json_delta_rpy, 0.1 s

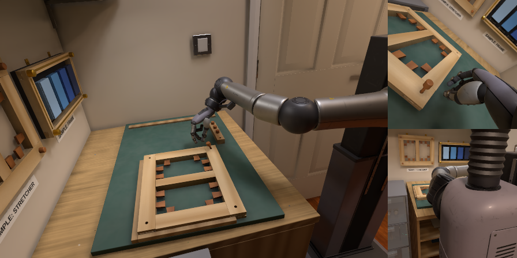R -222 -636 53, 21 -1 -98, -3 -100 0, 0, tips 15 40 104, 20 64 105, 5 40 104, -8 34 55. Base. Camera 437 -761 449, -88 13 -46, 19 98 -8

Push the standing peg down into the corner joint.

{"arm": {"grip": 0.01, "index": {"index_x": 0.0, "index_y": -1.5, "index_z": 0.0}}}
